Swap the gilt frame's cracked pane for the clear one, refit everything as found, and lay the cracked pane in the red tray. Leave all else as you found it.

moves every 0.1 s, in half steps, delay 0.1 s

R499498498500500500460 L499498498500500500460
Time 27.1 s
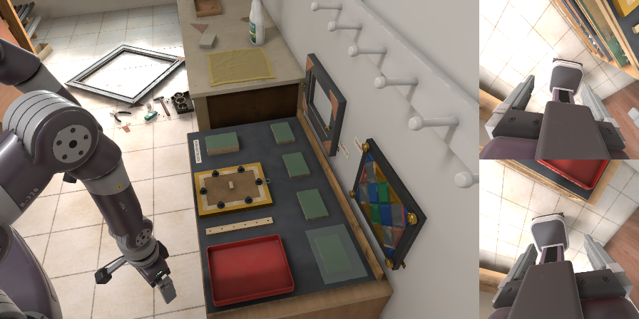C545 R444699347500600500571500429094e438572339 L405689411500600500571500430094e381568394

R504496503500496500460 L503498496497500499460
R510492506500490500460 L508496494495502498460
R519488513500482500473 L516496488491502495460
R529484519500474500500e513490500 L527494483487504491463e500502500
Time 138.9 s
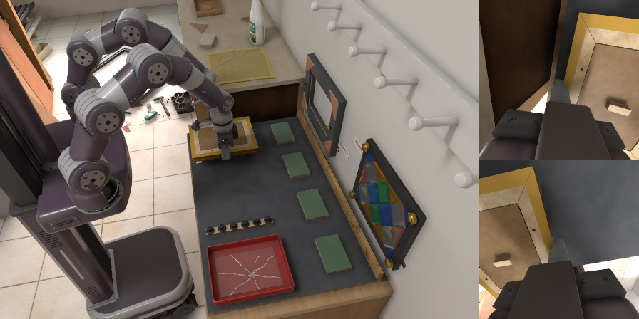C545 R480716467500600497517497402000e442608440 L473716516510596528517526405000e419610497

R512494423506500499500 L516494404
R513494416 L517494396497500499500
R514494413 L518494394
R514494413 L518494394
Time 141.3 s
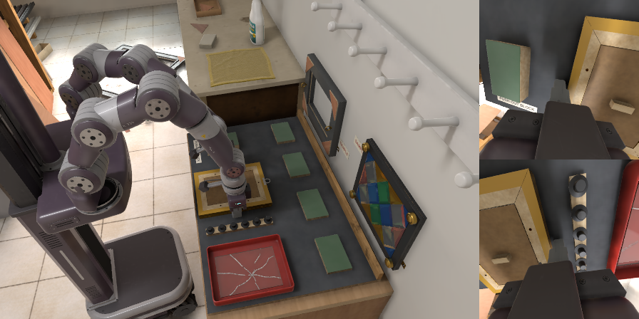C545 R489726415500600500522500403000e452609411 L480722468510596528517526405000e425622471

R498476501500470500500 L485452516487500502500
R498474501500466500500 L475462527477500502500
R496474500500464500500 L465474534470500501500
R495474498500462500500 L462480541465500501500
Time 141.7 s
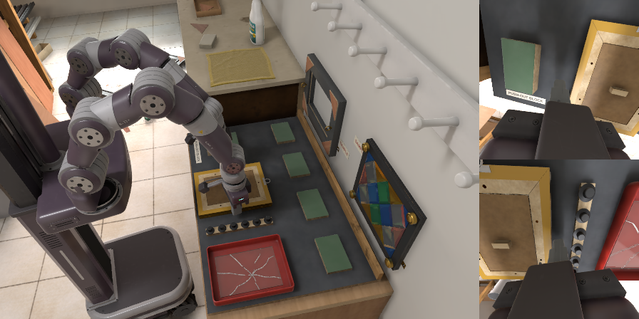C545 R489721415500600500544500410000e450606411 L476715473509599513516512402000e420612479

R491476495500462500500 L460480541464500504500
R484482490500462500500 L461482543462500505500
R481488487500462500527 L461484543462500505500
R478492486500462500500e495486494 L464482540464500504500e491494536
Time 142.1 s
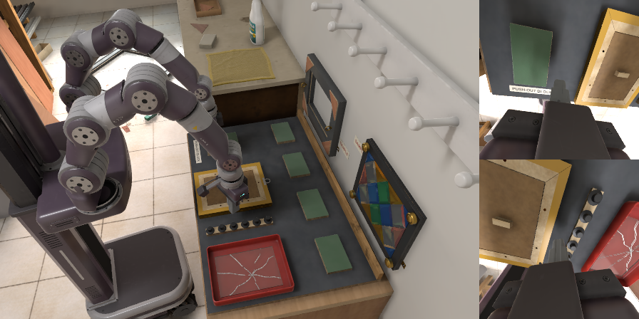C545 R487717413500600500567500426012e447603410 L468711482507599487517486402000e415605492

R476496487500462500500e498490496 L466482536468500502500e485488552
R478498486500464500500 L474486528474500501500
R477498484500464500500 L482490518483500502500
R477498484500462500500 L490494507
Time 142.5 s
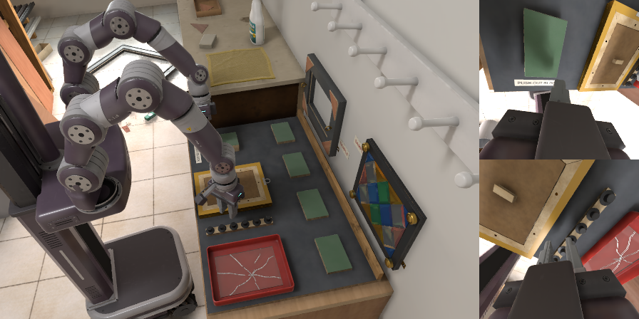C545 R483717410500600500585500447027e445601408 L463709488506595469517468407000e412603501

R477498484500462500500 L495498503498502501500
R477498484500462500500
R478498486500462500500
R478498486500462500500
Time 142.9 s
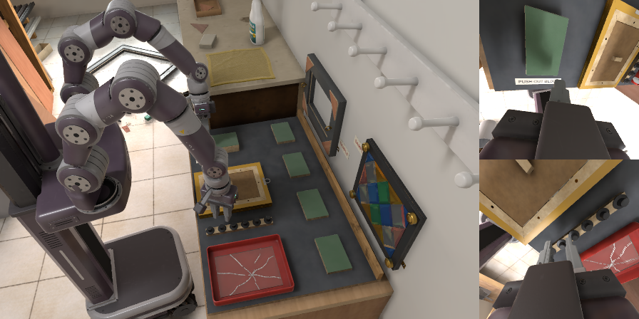C545 R478717407500600500596500472027e443599406 L462709489505595468517468407000e412603501

R477498484500464500500
R477498484500464500500
R478498486500462500500
R478498486498464501500
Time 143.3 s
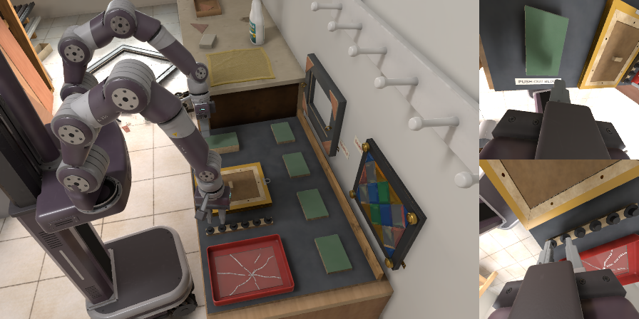C545 R474717404500600501600500499027e441598404 L462709488505595468517468407000e412603501

R481498487498470501500
R484500490500478500500
R488502493500484500500
R488508494500492500500
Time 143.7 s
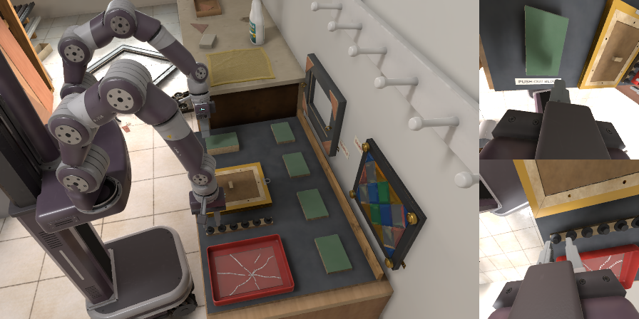C545 R471717402500600500599500516027e440598403 L462709489505595468517468407000e412603501

R488514494
R491512495
hold
hold
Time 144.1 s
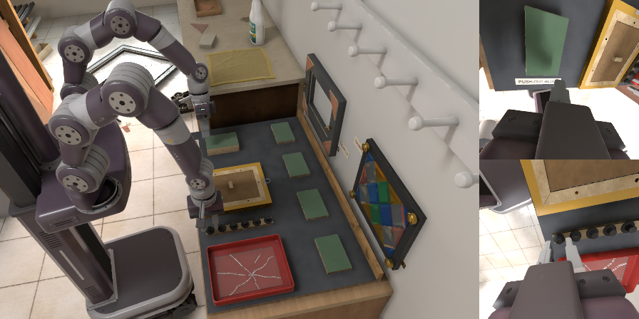C545 R470720401500600500599500517027e441599402 L462709488505595468517468407000e412603501

R498498501
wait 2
R499508503e498512501 Le493506499
R499520503
R497522504
R499518503
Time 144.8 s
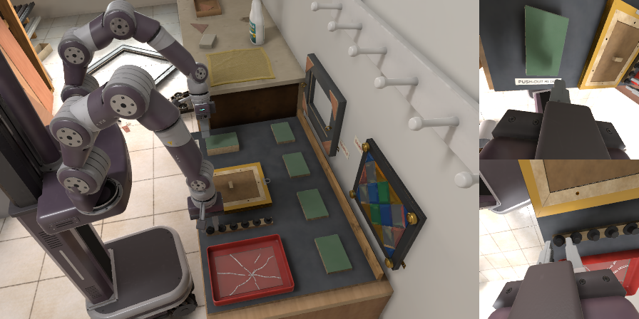C545 R470723401500600500599500517027e442602402 L462709489505595468517468407000e411604501

R498512501
hold
hold
R498498501500500500473
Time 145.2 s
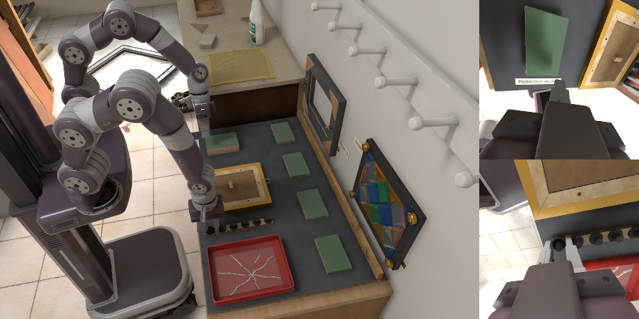C545 R470725401500600500599500517027e443603402 L462709488505595468517468407000e411604501

R498498501
hold
hold
R498496501
R498480501
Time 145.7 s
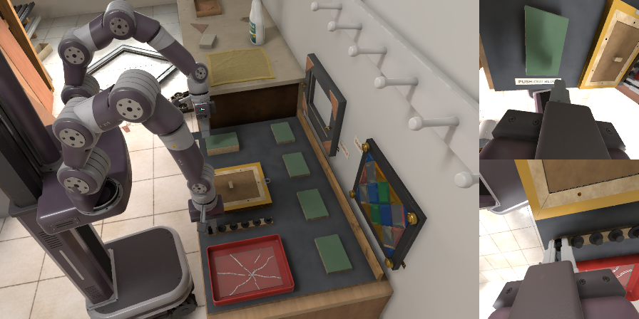C545 R470725401500600500599500517012e443603403 L462709488505595468517468407000e411604501

R498464501
R502454508
R507454519
R516468543
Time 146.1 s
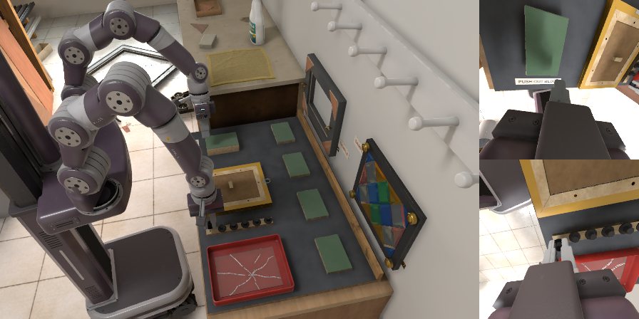C545 R470716403500600500599500517012e438598404 L462709488505595468517468407000e411604501

R525486566
R532496585
R537498595
R540498601
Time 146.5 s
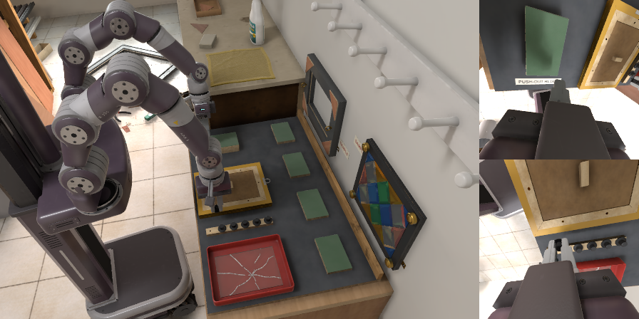C545 R477715419499600499599501517012e440599413 L463709489505595468517468407000e411604501

R540500601
R540500601
R540500601
R538500602501500497500
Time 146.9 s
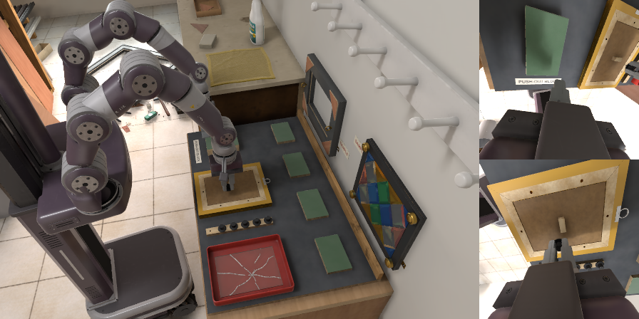C545 R485715440499600500598501517012e444604424 L462709489505595468517468407000e411604501

R536500598
R533500586
R527504569
R516514543
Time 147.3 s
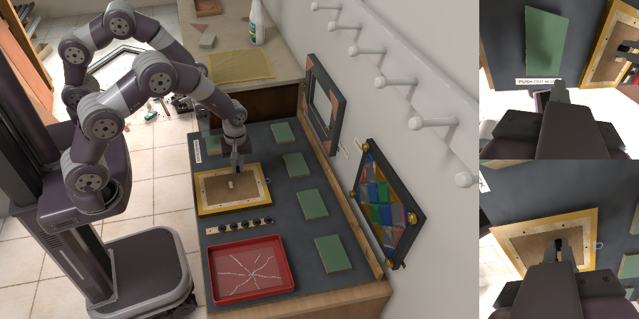C545 R491715458500600499598500517012e447610434 L462709489505595468517468407000e411604501

R508522521
R503518505
hold
hold
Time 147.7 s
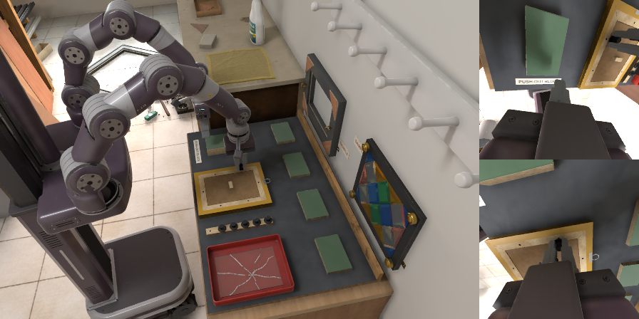C545 R493718461500600500598500517012e449613436 L462709489505595468517468407000e411604501

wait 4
R496500502
R495504504
R496508506
R497510508
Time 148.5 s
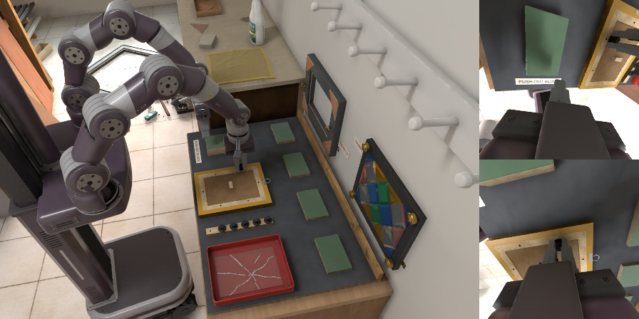C545 R492719461500600500598500517012e449613436 L462709489505595468517468407000e411604501

R497512504
R497510499
R499508498
hold
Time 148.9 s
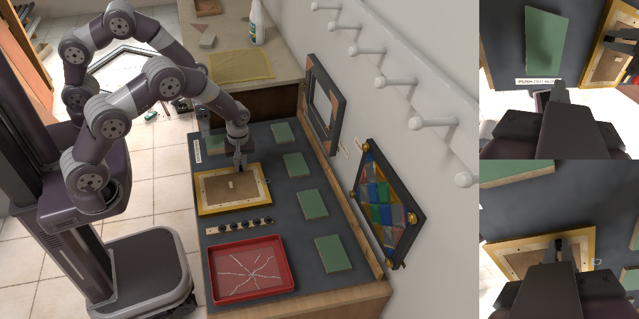C545 R492722462500600500598500517012e450615437 L462709489505595468517468407000e411604501

hold
hold
R497506499
R497516499
R497520499
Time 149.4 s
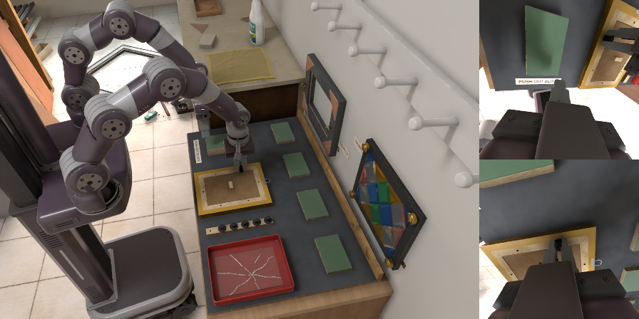C545 R492722462501600500598499517012e450615437 L462708489505595468516468407000e411604501

R497524499
R497524499
hold
hold
R499510498
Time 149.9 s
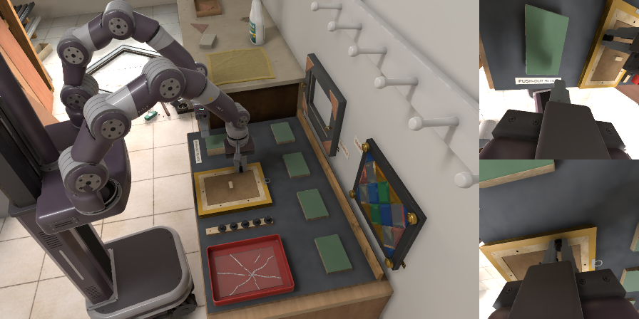C545 R492722462501600500598499517012e450616437 L462708489505595468516468407000e411604501

R499500498501500502514
R499498498
R497496499500500500500
R497496499
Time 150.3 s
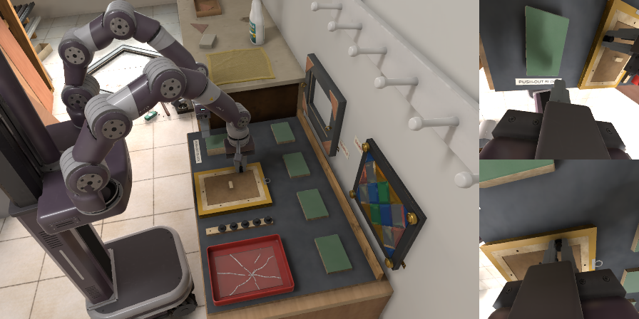C545 R492722462500600500598500517012e450615437 L463709489505595468517468407000e411604501

hold
hold
hold
R498484496
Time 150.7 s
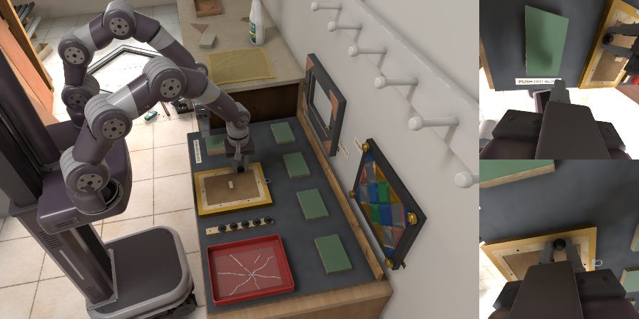C545 R492722462500600500598500517026e450615437 L462709489505595468517468407000e411604501

R497470493
R491470473
R487478451
R480490425
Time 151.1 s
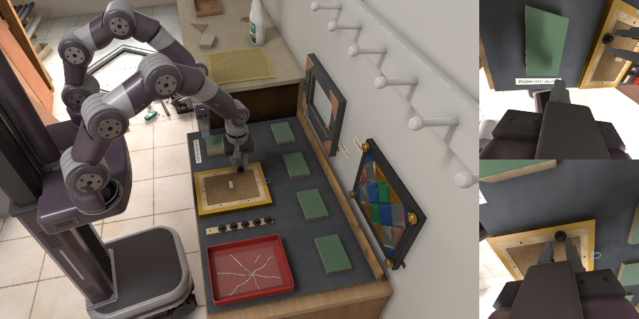C545 R491717456500600501598500517026e448610433 L462709489505595468516468407000e411604501

R475496407
R473498398
R474498395
R472498396
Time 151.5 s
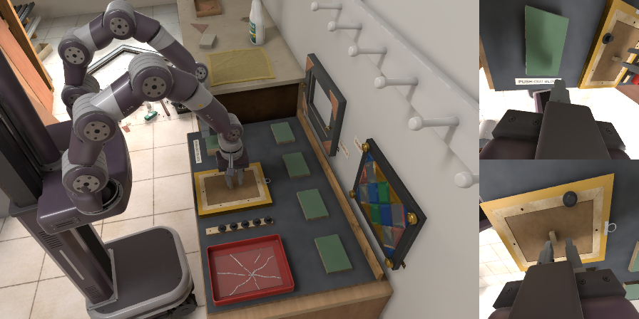C545 R486717436500600501598500517026e446605422 L462709489505595468517468407000e411604501

R472498396
R471500394
R472500396
R475500407
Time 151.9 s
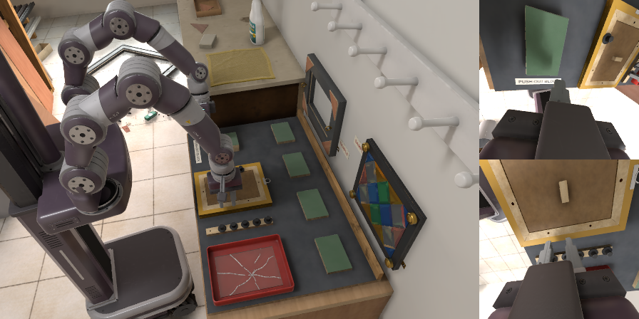C545 R481717414500600501599500517026e443601410 L462709489505595468517468407000e411604501

R481500423498500501500
R487508451
R491516473
R495514489
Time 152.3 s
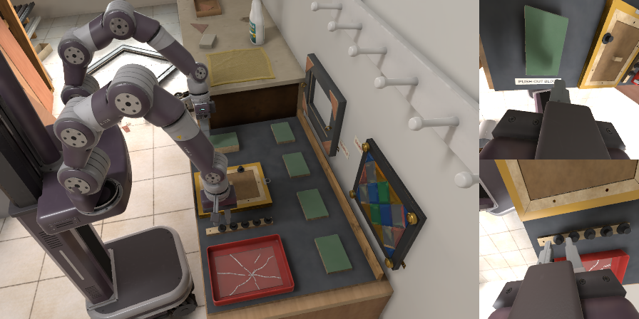C545 R479719403500600501599500517026e443602404 L462709488505595468517468407000e411604501

hold
hold
hold
hold
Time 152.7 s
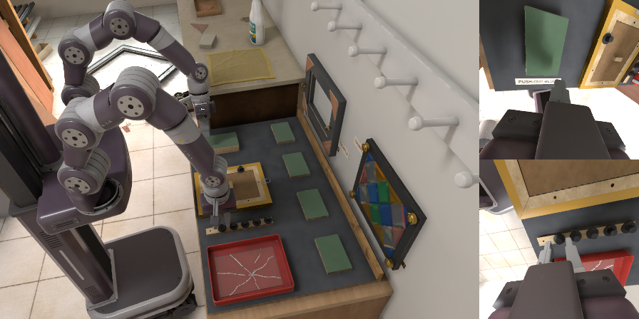C545 R478720402500600500599500517026e444602403 L462709488505595468517468407000e411604501

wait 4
R499508503
R499520503
R499524503
R501520502
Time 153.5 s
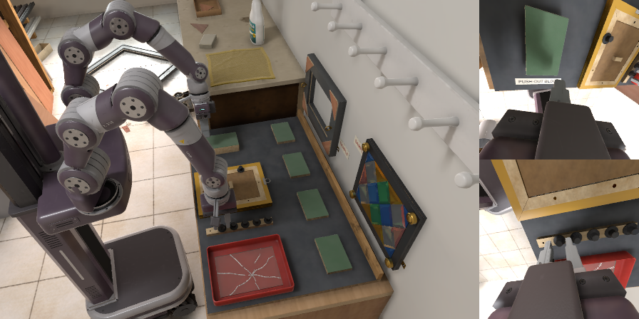C545 R479722403500600500599500517026e446604404 L462709489505595468517468407000e411604501

R498512501
hold
hold
R498496501500500500473
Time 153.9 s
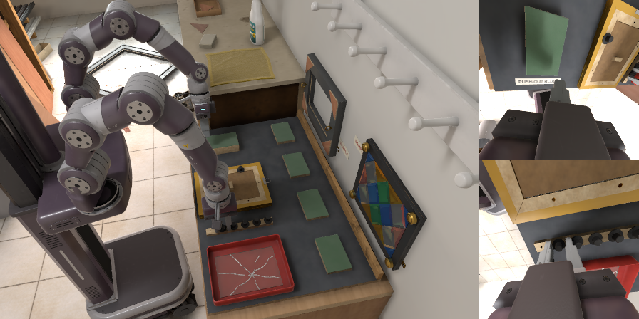C545 R479725403500600500599500517026e447606404 L462709488505595468517468407000e411604501

hold
hold
hold
R500496500
R500480500
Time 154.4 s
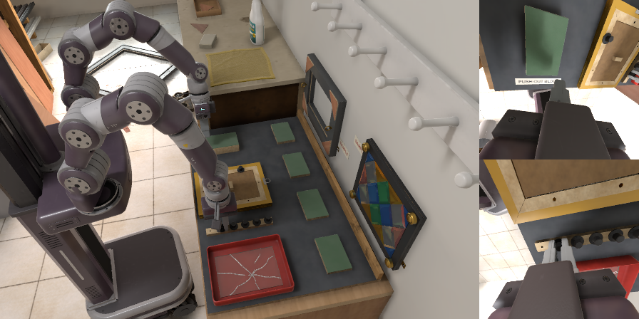C545 R479725403499600500599501517012e447605404 L462709488505595468517468407000e411604501

R501462502
R498450510
R493452523 L496498502
R490468549
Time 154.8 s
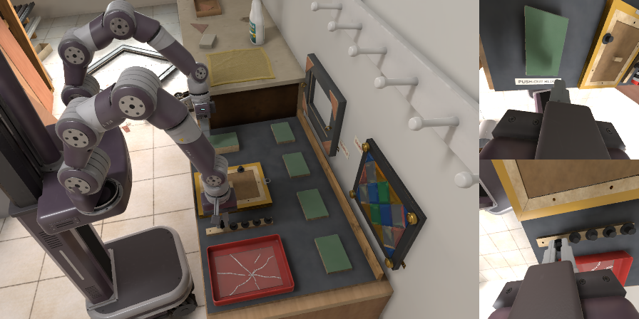C545 R479717404500600500599500517012e441600405 L462709488505595468517468407000e411604501

R487486575
R486496596
R484498605
R481498609
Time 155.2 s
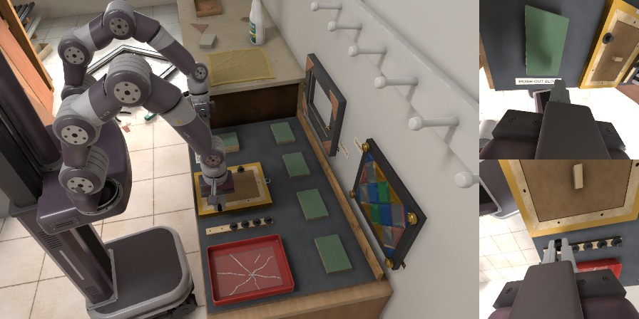C545 R476714420500600499599500517012e439599415 L462709489505595468517468407000e411604501

R482498611502500499500
R482500611
R483500608
R486502596
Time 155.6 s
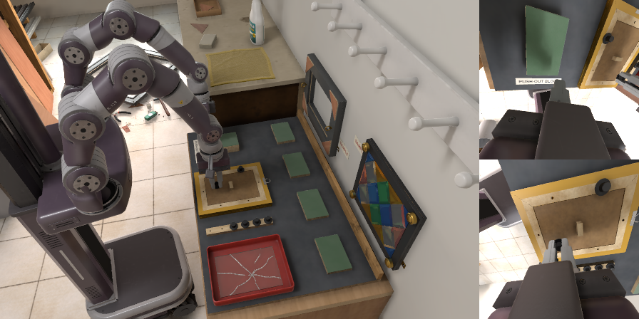C545 R473714443500600499598500517012e437600427 L462709489505595468517468407000e411604501

R488504577
R489516547
R493522523
R497518508
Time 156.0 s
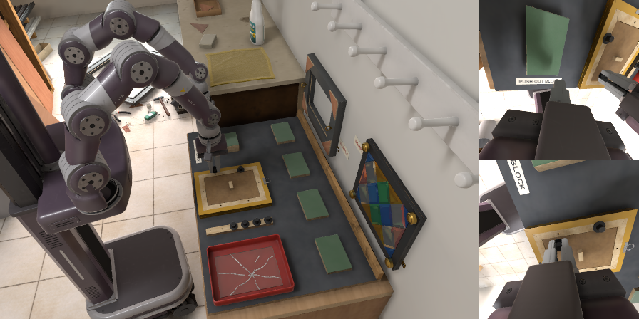C545 R470717456500600500598500517012e437603434 L462709489505595468517468407000e411604501

hold
hold
hold
R499498498
hold
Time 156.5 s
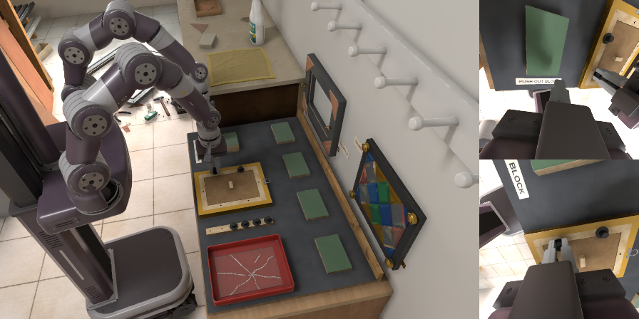C545 R470718457500600500598500517012e438604434 L462709489505595468517468407000e411604501

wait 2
R498502501
R498504501
R499508503
R498512505
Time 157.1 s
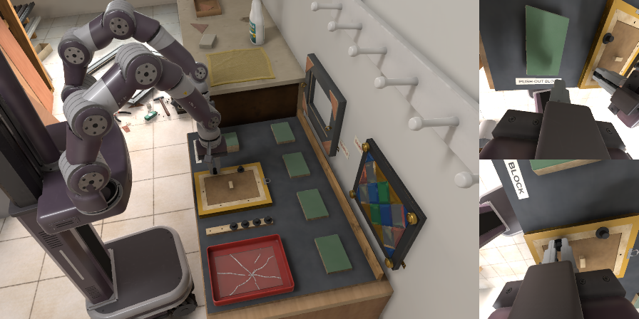C545 R470719457500600500598500517012e438605435 L462709489505595468517468407000e411604501

R497512504
R497510499
R498506496
hold
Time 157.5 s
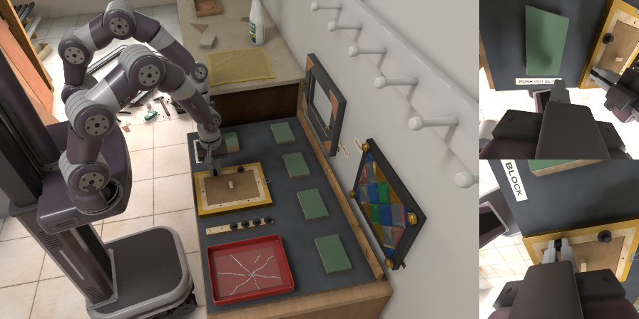C545 R470722458500600500598500517012e439606436 L462709489505595468517468407000e411604501

hold
hold
R499508498
R499516498
R499520498
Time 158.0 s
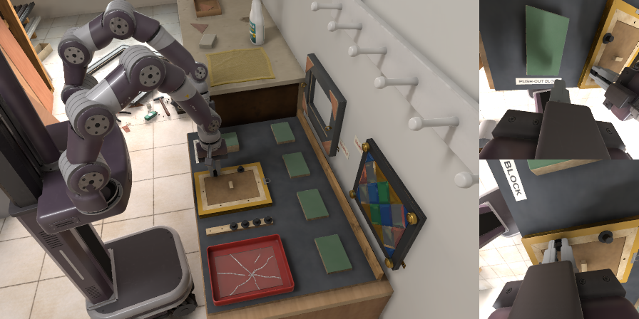C545 R470722458500600500598500517012e440606436 L462708489505595468516468407000e411604501

R499526498
R499524498
hold
hold
R499510498
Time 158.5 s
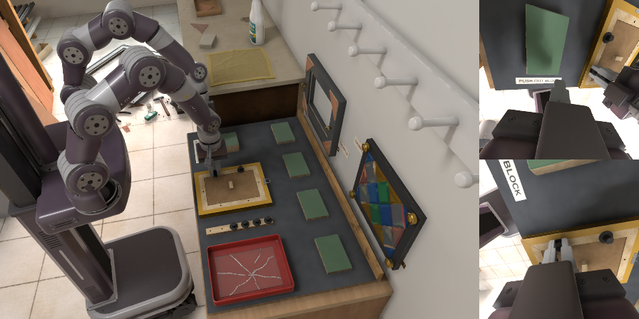C545 R470723458500600500598500517012e440607436 L462708489505595468516468407000e411604501

R499500498500500500514
R499498498
hold
R497496499
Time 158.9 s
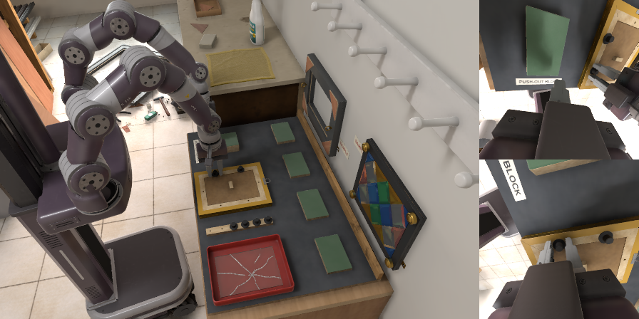C545 R471723458500600500598500517026e440607436 L462709489505595468517468407000e411604501

R497494499
R499482498
R501470493
R505470478
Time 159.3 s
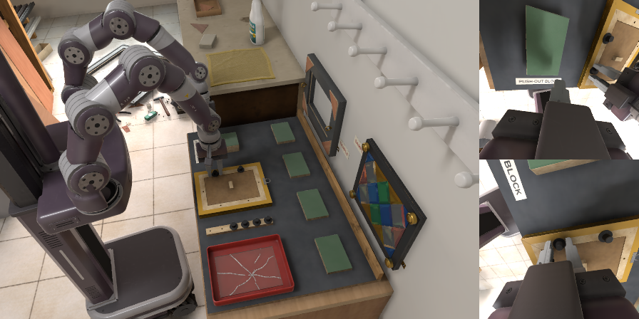C545 R471720457500600500598500517026e438604435 L462709489505595468517468407000e411604501

R510478457
R519488433
R525496417
R528500407
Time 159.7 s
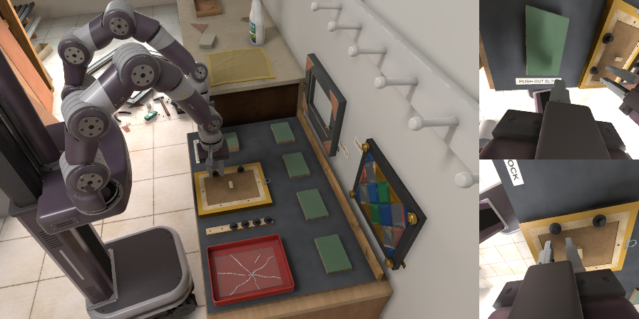C545 R474716447500600501598500517026e439602427 L462709489505595468516468407000e411604501

R528500402
R527498400
R527498400
R530498401
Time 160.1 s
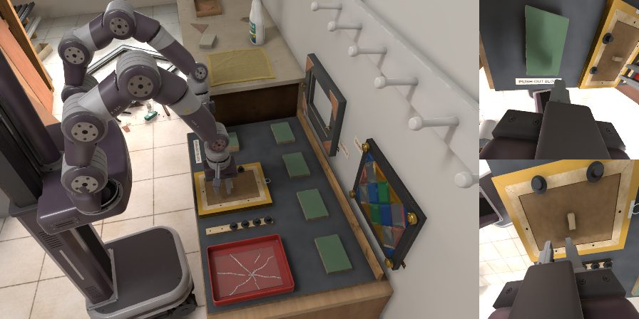C545 R480717427500600501599500517026e443602415 L462709489505595468517468407000e411604501

R529500404
R525500415
R519502433
R510510457
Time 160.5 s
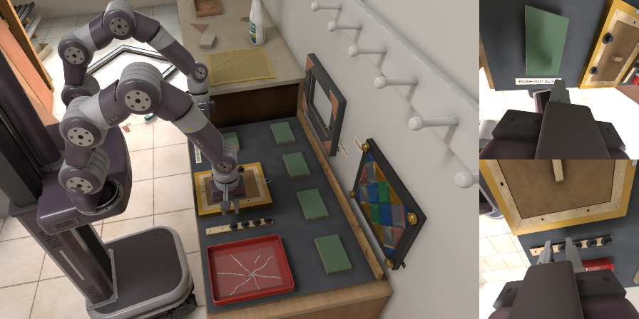C545 R486717409500600501599500517026e446603406 L462709489505595468517468407000e411604501

R506518480
R501514493
R499504498
hold
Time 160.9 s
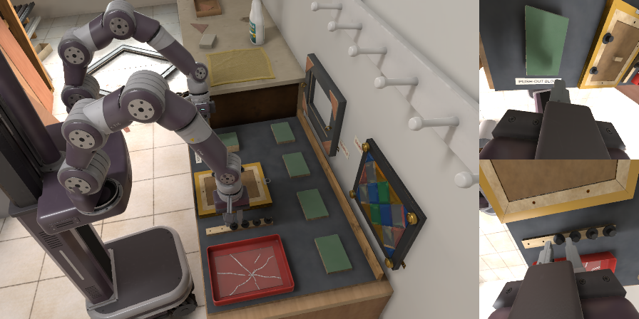C545 R488720404500600500598500517026e448605404 L462709489505595468517468407000e411604501

hold
hold
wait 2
R499498503
hold
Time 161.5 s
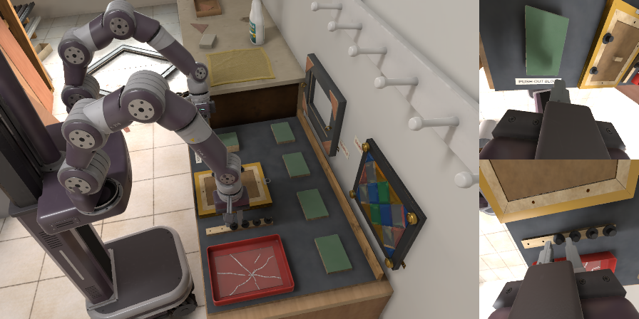C545 R488720404500600500599500517026e448605405 L462709489505595468517468407000e411604501

hold
hold
R498508501
R496520502
R497524504
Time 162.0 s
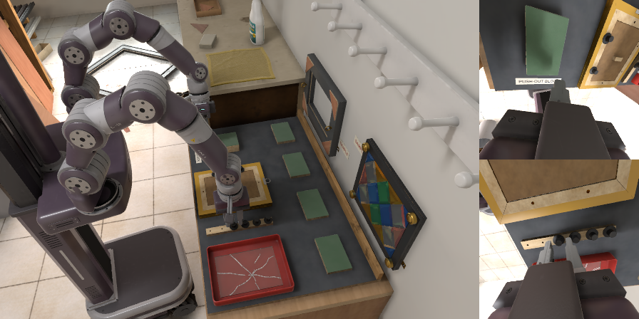C545 R488722405500600500598500517026e449606405 L462709489505595468517468407000e411604501

R499520503
R498510501
hold
hold
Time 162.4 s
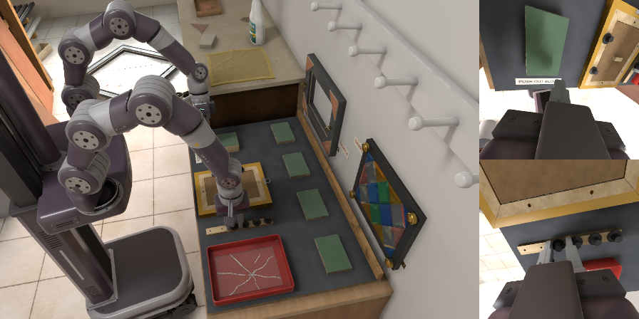C545 R488725405500600500598500517026e450608405 L462709489505595468517468407000e411604501

R498498501500500500473
hold
hold
hold
